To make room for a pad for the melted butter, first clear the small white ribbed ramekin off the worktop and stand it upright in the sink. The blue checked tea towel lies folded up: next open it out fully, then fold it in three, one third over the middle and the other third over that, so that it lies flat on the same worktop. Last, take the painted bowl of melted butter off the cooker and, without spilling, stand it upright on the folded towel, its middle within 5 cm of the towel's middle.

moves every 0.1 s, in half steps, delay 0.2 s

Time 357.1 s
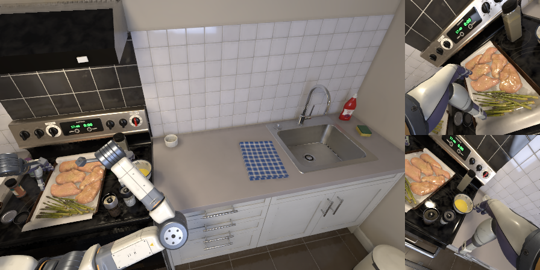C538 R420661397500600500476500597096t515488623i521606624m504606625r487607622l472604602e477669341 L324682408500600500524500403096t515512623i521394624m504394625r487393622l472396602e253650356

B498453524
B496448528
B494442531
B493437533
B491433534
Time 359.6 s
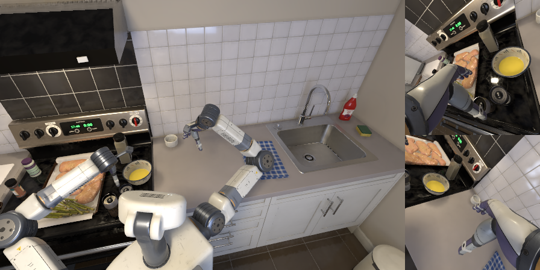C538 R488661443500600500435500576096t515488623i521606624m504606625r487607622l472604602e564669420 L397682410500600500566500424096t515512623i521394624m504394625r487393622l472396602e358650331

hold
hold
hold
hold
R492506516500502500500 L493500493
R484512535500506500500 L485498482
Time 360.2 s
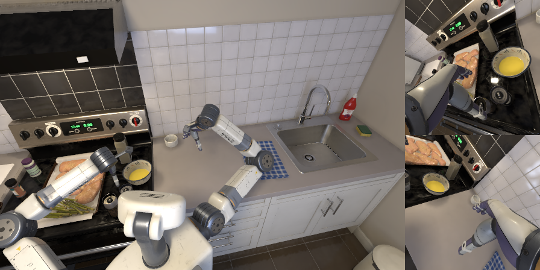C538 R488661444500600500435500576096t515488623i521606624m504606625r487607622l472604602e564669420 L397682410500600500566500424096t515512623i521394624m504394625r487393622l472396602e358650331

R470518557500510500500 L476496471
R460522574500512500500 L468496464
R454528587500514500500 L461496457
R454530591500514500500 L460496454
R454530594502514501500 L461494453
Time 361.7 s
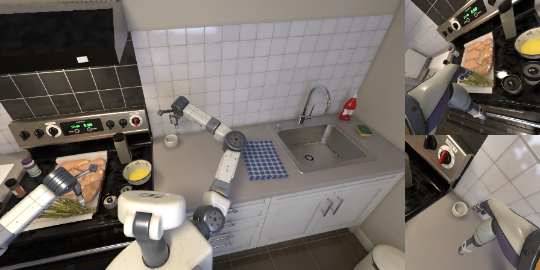C538 R459679501500600499461501592096t515488623i521606624m504606625r487607622l472604602e534655434 L373678382500600500566500424096t515512623i521394624m504394625r487393622l472396602e342656299

R464578570502512501500 L470496468
R468582565502510501500 L474496470
R470584561502510501500 L476496471
R473578556500510500500 L476496471
R474570550500508500500 L478496475
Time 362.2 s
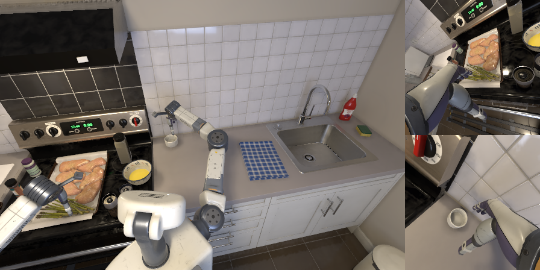C538 R449698521500600500472500596096t515488623i521606624m504606625r487607622l472604602e513662441 L364677371500600500565500424096t515512623i521394624m504394625r487393622l472396602e339660286

R480552537502506501500 L484498481
R487536525502504501500 L490500489
R494516513 L497500493
R500506504
hold
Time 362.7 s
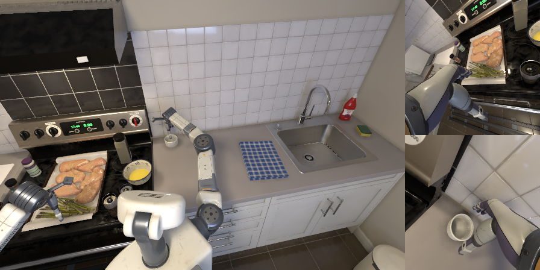C538 R444712531500600499477501597096t515488623i521606624m504606625r487607622l472604602e501669443 L360677367500600500565500424096t515512623i521394624m504394625r487393622l472396602e339662281

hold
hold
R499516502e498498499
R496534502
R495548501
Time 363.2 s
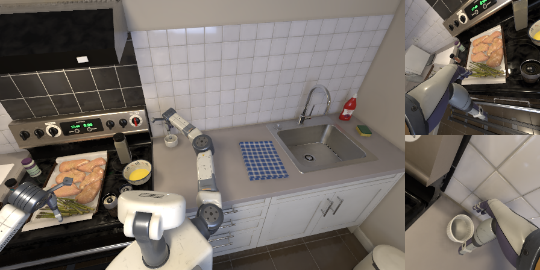C538 R444714531500600500477500597096t515488623i521606624m504606625r487607622l472604602e501668443 L360676366500600500565500424096t515512623i521394624m504394625r487393622l472396602e339662280

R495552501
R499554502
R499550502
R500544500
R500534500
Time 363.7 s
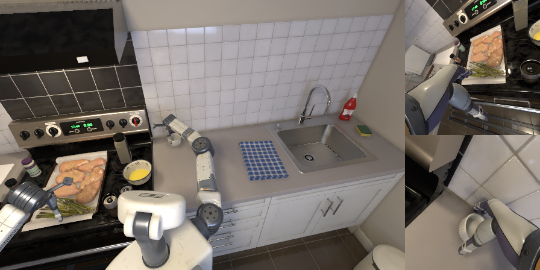C538 R443725532500600500477500597096t515488623i521606624m504606625r487607622l472604602e501672443 L360676366500600500566500424096t515512623i521394624m504394625r487393622l472396602e339662281

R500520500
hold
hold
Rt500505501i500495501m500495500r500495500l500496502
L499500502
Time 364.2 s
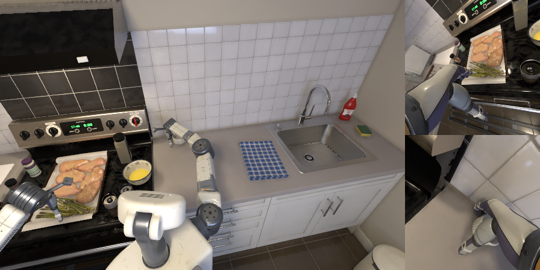C538 R443731532500600500477500597096t515488623i521606624m504606625r487607622l472605602e501676444 L360676366500600500565500424096t515512623i521394624m504394625r487393622l472396602e339662281

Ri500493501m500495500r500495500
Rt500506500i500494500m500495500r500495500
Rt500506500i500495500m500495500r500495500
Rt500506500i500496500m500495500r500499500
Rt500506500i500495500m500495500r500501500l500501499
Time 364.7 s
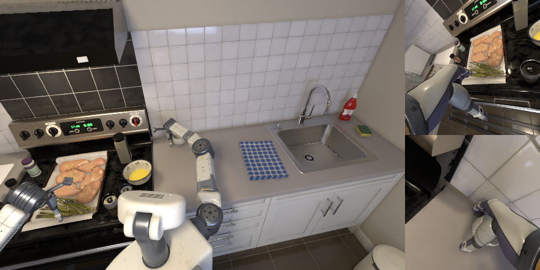C538 R443731532500600500477500597085t515497624i521596625m504598625r488600621l472603603e501676444 L360676366500600500566500424096t515512623i521394624m504394625r487393622l472396602e339662281

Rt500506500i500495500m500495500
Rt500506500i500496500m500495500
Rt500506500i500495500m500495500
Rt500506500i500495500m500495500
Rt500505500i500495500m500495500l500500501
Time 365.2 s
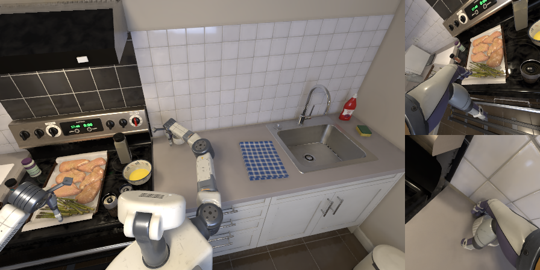C538 R443731532500600500477500597070t515505624i521589625m504591625r488601621l472604602e501676444 L360676366500600500566500424096t515512623i521394624m504394625r487393622l472396602e339662281

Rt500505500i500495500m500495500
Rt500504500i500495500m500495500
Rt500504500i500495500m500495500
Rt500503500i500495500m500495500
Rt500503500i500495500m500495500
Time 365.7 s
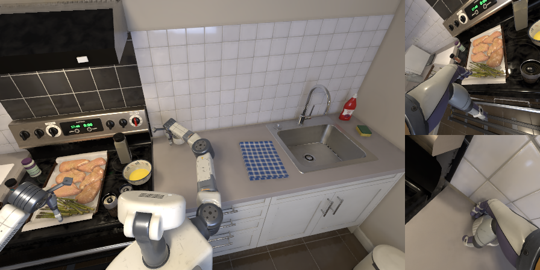C538 R443731532500600500477500597055t515512624i521581625m504583625r488601621l472605602e501676444 L360676366500600500565500424096t515512623i521394624m504394625r487393622l472396602e339662281

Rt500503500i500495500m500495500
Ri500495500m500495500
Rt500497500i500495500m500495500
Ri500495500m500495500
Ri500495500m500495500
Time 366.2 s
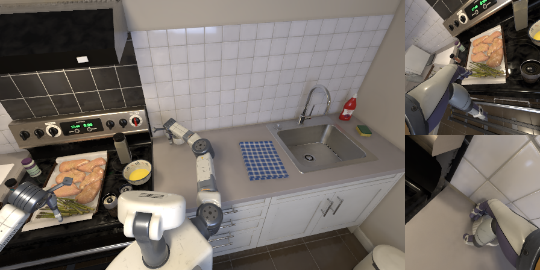C538 R443731532500600500477500597044t515515624i521573625m504575625r488601621l472605602e501676444 L360676366500600500566500424096t515512623i521394624m504394625r487393622l472396602e339662281

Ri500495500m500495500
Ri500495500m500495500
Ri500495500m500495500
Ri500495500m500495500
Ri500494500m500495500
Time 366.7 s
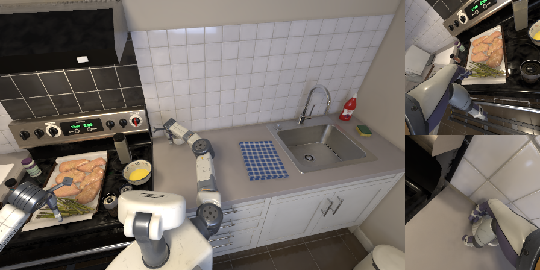C538 R443731532500600500477500597040t515512624i521566626m504568625r488601621l472605602e501676444 L360676366500600500566500424096t515512623i521394624m504394625r487393622l472396602e339662281

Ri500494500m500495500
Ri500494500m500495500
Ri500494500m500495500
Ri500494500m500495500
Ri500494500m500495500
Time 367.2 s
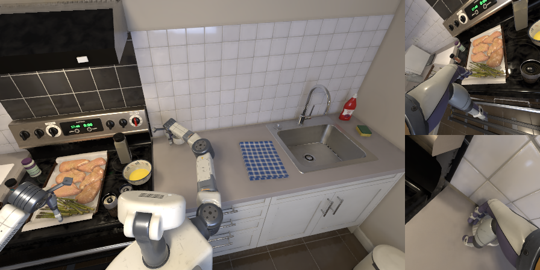C538 R443731532500600500477500597032t515512624i521557626m504560625r488601621l472605602e501676444 L360676366500600500566500424096t515512623i521394624m504394625r487393622l472396602e339662281

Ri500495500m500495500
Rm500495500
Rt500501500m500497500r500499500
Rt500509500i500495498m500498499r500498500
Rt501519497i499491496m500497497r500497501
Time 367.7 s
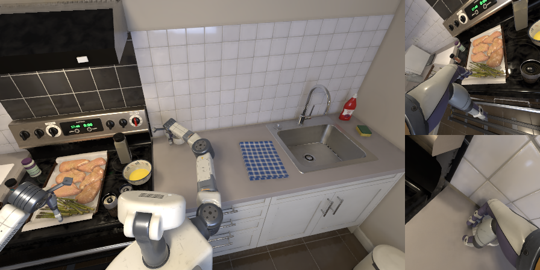C538 R443731532500600500477500597025t515512624i521550626m504553626r488601621l472605602e501676444 L360676366500600500566500424096t515512623i521394624m504394625r487393622l472396602e339662281

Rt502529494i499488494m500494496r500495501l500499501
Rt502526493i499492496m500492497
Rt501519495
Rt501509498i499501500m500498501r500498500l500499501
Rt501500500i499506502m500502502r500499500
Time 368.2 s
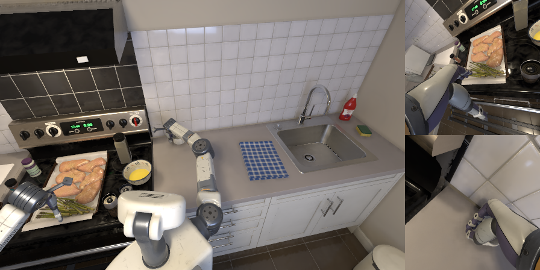C538 R443731532500600500477500597000t515531622i521539621m504546622r488599622l472604603e501676444 L360676366500600500566500424096t515512623i521394624m504394625r487393622l472396602e339662281

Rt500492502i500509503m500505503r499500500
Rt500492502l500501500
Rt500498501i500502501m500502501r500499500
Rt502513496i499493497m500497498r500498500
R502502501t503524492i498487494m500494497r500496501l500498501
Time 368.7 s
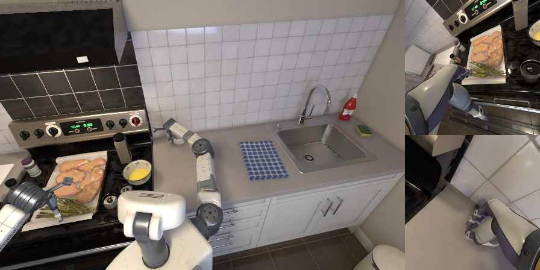C538 R442731532500600500477500597008t515526624i521549625m504549625r487600622l472604603e501676444 L360676366500600500566500424096t515512623i521394624m504394625r487393622l472396602e339662281

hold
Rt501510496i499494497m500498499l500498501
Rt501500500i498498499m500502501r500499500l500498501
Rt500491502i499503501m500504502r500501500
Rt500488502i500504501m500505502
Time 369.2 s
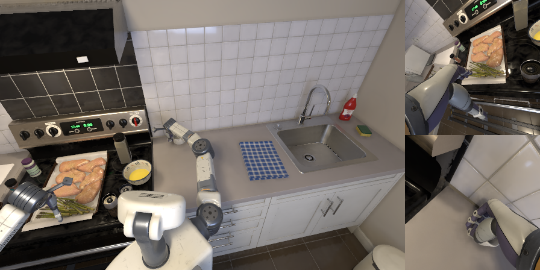C538 R443730532500600501477500597000t515536621i521545623m504545622r488598622l472601604e501676444 L360676366500600500566500424096t515512623i521394624m504394625r487393622l472396602e339662281

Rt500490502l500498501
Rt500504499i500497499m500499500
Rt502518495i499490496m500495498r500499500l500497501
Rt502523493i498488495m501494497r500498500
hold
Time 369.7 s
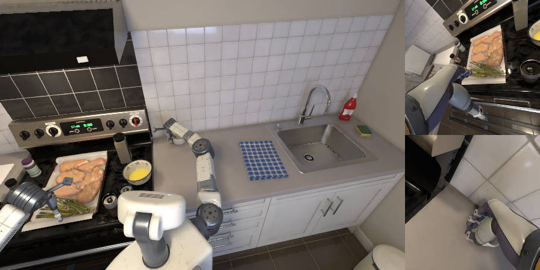C538 R443730532500600501477499597004t515529623i521547624m504548624r488599622l473601604e501676444 L360676366500600500566500424096t515512623i521394624m504394625r487393622l472396602e339662281

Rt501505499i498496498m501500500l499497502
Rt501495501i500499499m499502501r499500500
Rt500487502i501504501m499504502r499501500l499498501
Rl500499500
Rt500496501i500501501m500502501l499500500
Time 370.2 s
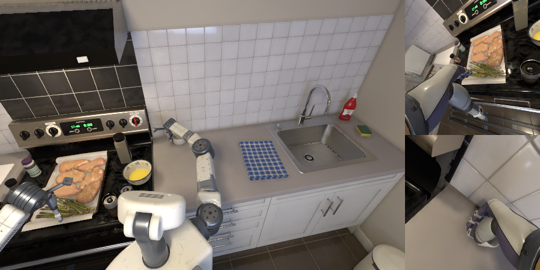C538 R443730532500600501477499597000t515532622i521546623m504547623r488598622l472600605e501675444 L360676366500600500566500424096t515512623i521394624m504394625r487393622l472396602e339662281

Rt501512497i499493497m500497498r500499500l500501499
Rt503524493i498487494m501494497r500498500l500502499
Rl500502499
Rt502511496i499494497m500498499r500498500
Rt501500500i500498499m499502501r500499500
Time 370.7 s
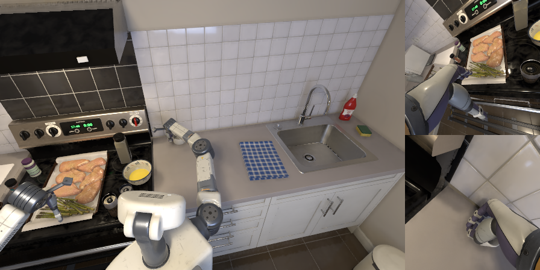C538 R443730532500600500477500597000t515536621i521544623m505545622r487598622l472602603e501676444 L360676366500600500566500424096t515512623i521394624m504394625r487393622l472396602e339662281

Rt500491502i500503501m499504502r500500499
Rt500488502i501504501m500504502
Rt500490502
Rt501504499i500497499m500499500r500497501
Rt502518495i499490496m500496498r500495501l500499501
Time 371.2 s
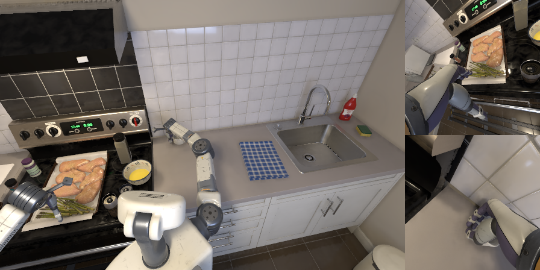C538 R443731532500600500477500597007t515526623i521548624m504548624r488598621l472603603e501676444 L360676366500600500566500424096t515512623i521394624m504394625r487393622l472396602e339662281

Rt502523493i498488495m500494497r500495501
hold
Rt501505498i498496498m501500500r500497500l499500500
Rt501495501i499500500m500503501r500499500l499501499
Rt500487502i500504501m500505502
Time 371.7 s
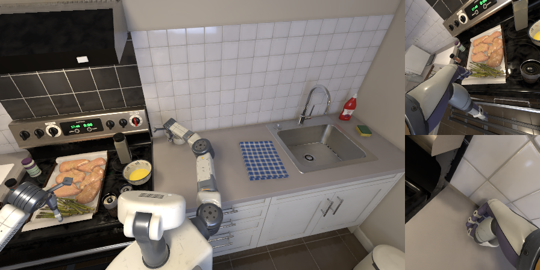C538 R443730532500600500477500597000t515537621i521545623m504544622r488596622l472603603e501676444 L360676366500600500566500424096t515512623i521394624m504394625r487393622l472396602e339662281

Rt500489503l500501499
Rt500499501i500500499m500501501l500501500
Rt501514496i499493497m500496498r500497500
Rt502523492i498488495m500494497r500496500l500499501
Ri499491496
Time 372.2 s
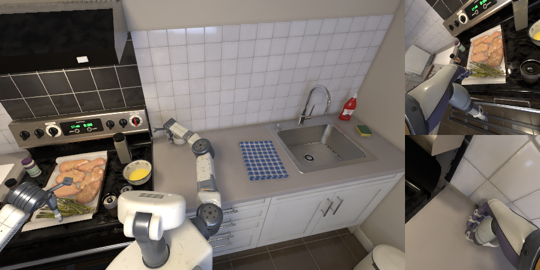C538 R443731532500600500477500597005t515528623i521547623m504549624r488596622l472604602e501676444 L360676366500600500566500424096t515512623i521394624m504394625r487393622l472396602e339662281

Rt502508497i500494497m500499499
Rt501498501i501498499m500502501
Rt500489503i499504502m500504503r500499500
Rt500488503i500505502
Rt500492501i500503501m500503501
